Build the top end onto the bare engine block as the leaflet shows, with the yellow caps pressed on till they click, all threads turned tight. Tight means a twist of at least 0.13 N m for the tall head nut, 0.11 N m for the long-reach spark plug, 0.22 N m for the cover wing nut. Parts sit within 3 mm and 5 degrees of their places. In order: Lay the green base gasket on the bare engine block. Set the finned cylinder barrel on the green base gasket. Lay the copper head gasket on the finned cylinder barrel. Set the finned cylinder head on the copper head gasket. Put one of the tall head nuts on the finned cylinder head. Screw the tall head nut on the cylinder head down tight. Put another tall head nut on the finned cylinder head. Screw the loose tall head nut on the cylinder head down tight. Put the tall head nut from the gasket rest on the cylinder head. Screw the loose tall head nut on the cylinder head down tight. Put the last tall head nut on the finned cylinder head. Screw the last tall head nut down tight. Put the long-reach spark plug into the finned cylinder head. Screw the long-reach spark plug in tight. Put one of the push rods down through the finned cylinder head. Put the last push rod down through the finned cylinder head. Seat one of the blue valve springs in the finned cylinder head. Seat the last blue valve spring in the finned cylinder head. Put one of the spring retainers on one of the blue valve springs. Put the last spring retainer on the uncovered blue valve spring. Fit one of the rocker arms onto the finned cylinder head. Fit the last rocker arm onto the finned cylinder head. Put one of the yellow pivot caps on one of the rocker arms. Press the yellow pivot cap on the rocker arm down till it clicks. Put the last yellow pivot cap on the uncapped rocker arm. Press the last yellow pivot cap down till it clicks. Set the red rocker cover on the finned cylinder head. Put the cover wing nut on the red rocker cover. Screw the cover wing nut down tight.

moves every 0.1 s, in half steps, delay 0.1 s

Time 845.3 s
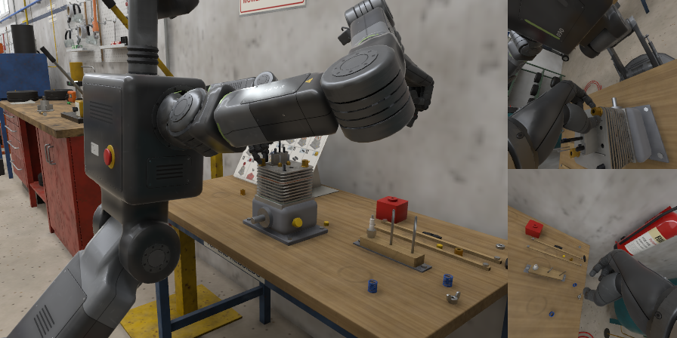C514 R575528471500600500593500537015t515526624i515568625m506543574r490541566l479540559e535508390 L505564547523597490542499591007t515468624i515435625m507455563r490458556l478458551e441528609

L498498496498402499500t502483495i502515496m500500504r500500504l500501503
L498498496498436499500t502483494i502516495m500500497r500500497l500500498
L497500498498480499500t503483494i502516495m500500497r500500497l501499498
L499500502498534499500i502514495m500500497r500500497l501499498
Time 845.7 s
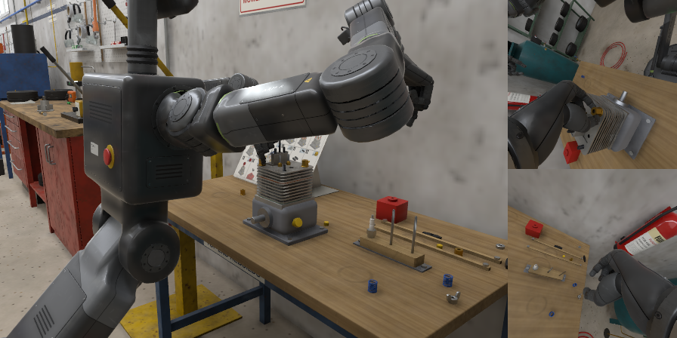C514 R575528471500600500593500537015t515526624i515568625m506543574r490541566l479540559e534508390 L505564547525597506480499598003t513465624i515438625m506456569r490459562l478460556e429524613

L499500504500576500500i502513496m500500497r500499497l501499498e541520488
L499500504500598500500t504485495i502512496m500500497l500500498
L499500504500602500500i502512496m500500497r500499497l500500498
L498500503500602500500t503487496i502511497l500500498e582508464
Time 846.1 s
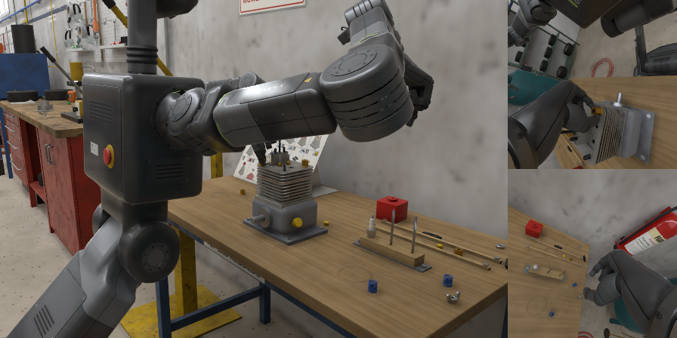C514 R575528471500600500593500537015t515526624i515568625m506543574r490541566l479540559e534508390 L505564547525597495520499598003t514465624i515438625m506456566r490459558l479460553e436527611

L498500503500604500500t502487496m500499498l500499498
L499500504500602500500r499499499e583492452
L499500502502596501500t502488496m500499499e576472452
L498500503502562501500t502489497i501510497r500498499
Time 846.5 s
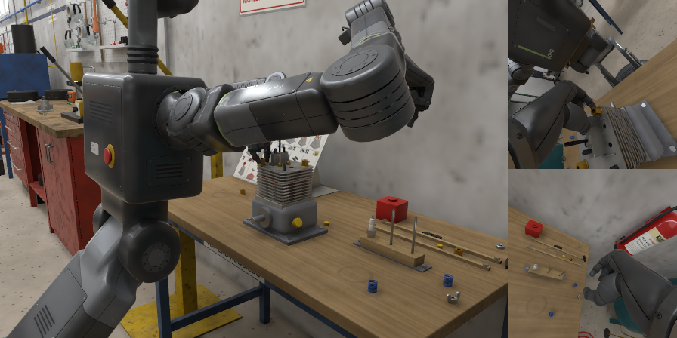C514 R575528471500600500593500537015t515526624i515568625m506543574r490541566l479540559e534508390 L505564547516596479580500560003t514465624i516438625m506456563r490458556l478459551e453528603

L496500502503526500500t502490497i501509497
Li501508497
Lt502491497i501507498
Lt502489497i501508498
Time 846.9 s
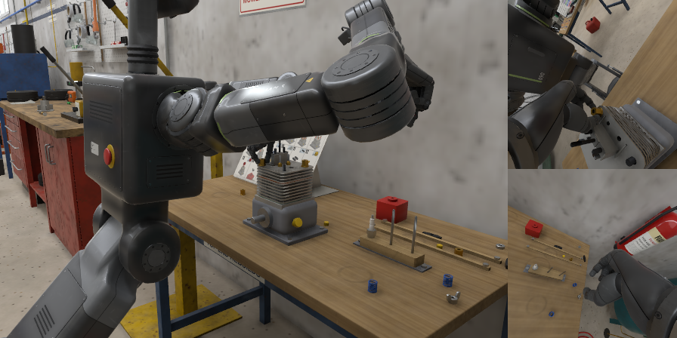C514 R575528471500600500593500537015t515526624i515568625m506543574r490541566l479540559e534507390 L505564547509597476593500536004t514466624i515438625m506455563r490457556l478459551e459525599

L496498502t501494499i500504499
L496496502t500500501i500501500
L496496502500472500500t500501500i500499500e482494514
L494498501500426500500t500501500i500498500
L493498500501388498500t500502499i500498500e411498556
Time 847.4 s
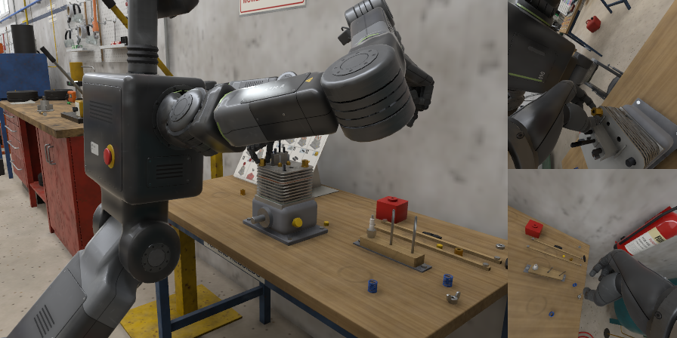C514 R575528471500600500593500537015t515526624i515568625m506543574r490541566l479540559e534508390 L505564547511597477591500541006t514467625i515437625m506455563r490457556l478459551e457524600

L494498498500376497500t500503500i500498500
L496496495498374499500t501504500i500497500e398484546
L498496493498376499500
L499496494498384499500t500503500m500500502r500501501l500501501e420450523
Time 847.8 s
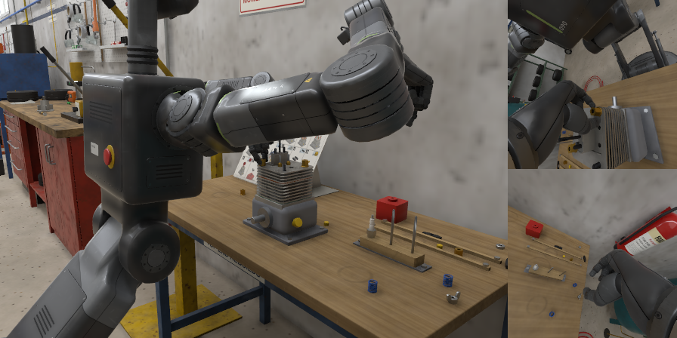C514 R575528471500600500593500537015t515526624i515568625m506543574r490541566l479540559e534508390 L505565547524597493533499595010t514470625i515434625m506455563r490457556l478459551e439523610

L499496494498400496500t500502500i500501500m500501506r500501502l501502503
L498494496498414496500m500502507r500502506l500502505
L498496496498420499500t501494500i500503500m500501509r500502509l501501508
L500498497498422499500i500505500
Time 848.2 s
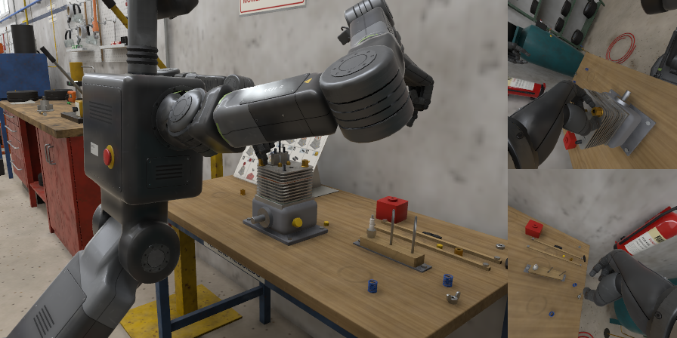C514 R575528471500600500593500537015t515526624i515568625m506543574r490541566l479540559e534508390 L505564547523597511462499593013t514473625i515433625m507457568r490458558l479461554e427514613

L501498496498424499500e519500494
L502498497498426499500t500499500i500501500l500500501e535536496
L503498500498448499500t500494498i500504499l500500499
L500500503501480498500t501487496i501510497m500500497r500500497l500500497
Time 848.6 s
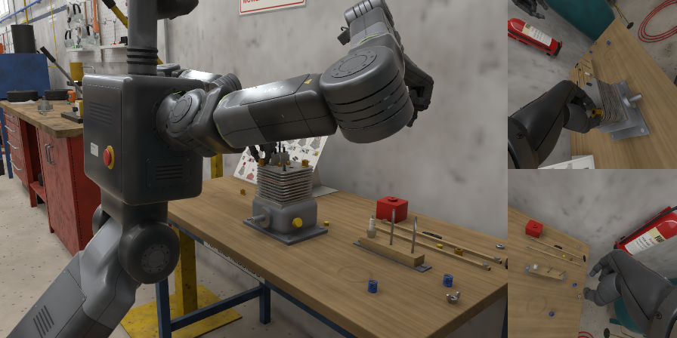C514 R575528471500600500593500537015t515526624i515568625m506543574r490541566l479540559e535508390 L505564547515597521421499561006t515469625i515437625m507457574r490459566l479461560e429513613

L496500502502524501500t502482494i502514495e487484500
L496500502502556501500m500500497l501500497e473474502
L496500502500574500500t502483494i503514495m500500497r500500497l501499498
L495500504498578499500m500500497l501499498
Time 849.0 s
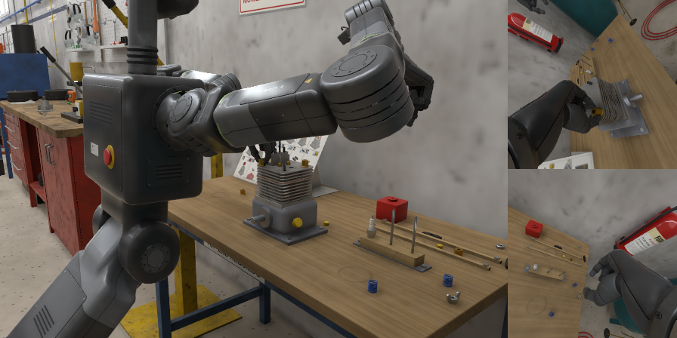C514 R575528471500600500593500537015t515526624i515568625m506543574r490541566l479540559e535508390 L505565547517597520426499568003t515466624i516440625m507457571r491460563l479461557e428511613

L496498505497580500500m500500497r499500497l500500498e502520501
L498498503499582502500i502515495m500500497r499500497l500500498
L498500503500590500500
L496500505500602500500t501484495m500500497r500499497l500499498e557540488
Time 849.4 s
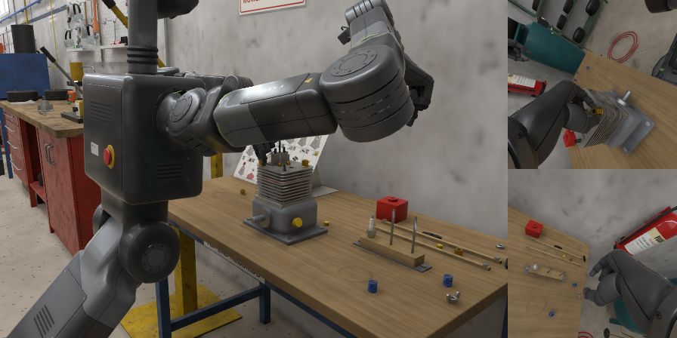C514 R575528471500600500593500537015t515526624i515568625m506543574r490541566l479540559e534508390 L505564547524597508472499596003t516465624i517439625m507456567r490460559l479460554e428515613

L496500505500612500500
L499500504500618500500e591520465
L499500504500618500500t501487496i501513496m500499498r500499499l500499499
L499500504500618500500t501488496i501512496e597502447
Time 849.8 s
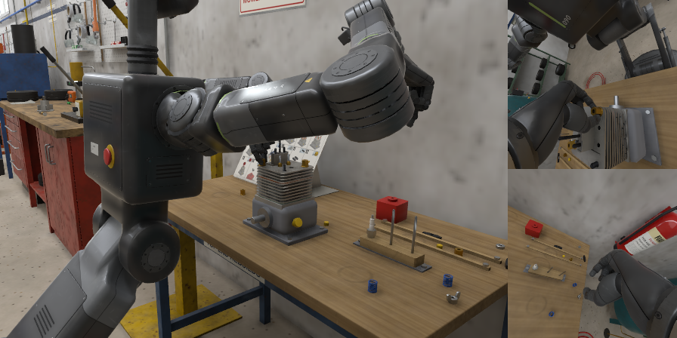C514 R575528471500600500593500537015t515526624i515568625m506543574r490541566l479540559e534508390 L505565547523597489546500589003t515465624i516439625m507456565r490459557l478459552e442522609

L499498504500588500500t501490497i501511497r500499499l500499499
L498498503502542501500t501491497i502510497r500498499
Li501509497
L495500504501500498500t500493498
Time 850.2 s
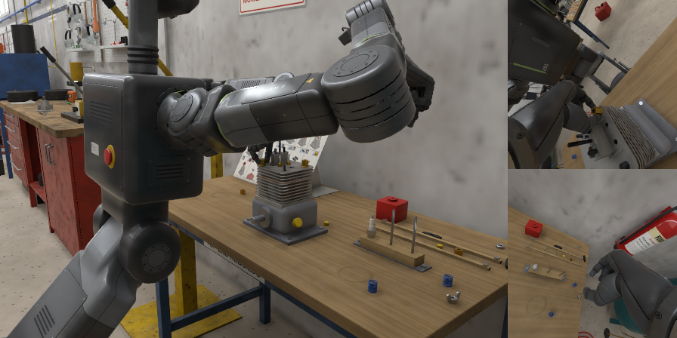C514 R575528471500600500593500537015t515526624i515568625m506543574r490541566l479540559e534508390 L505564547512597477588501548004t516465624i515438625m507455563r490458556l478458551e456522601

Lt500492498
L496498502t500490497i502511496
hold
Lt501495499i501505499
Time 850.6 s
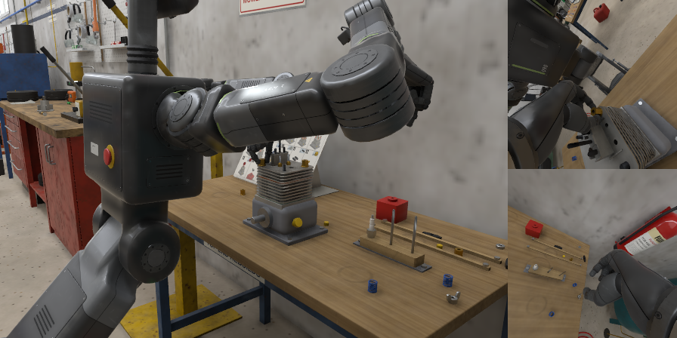C514 R575528471500600500593500537015t515526624i515568625m506543574r490541566l479540559e534508390 L505565547512596477588500548004t515466624i515439625m507455563r490457556l478458551e456522601

L496496502t501500500i500499500
L496496502501464498500t500501500i500499500
L496498499501416498500t500502500i500498500e436496539
L494498498500384500500t500502500i500498500
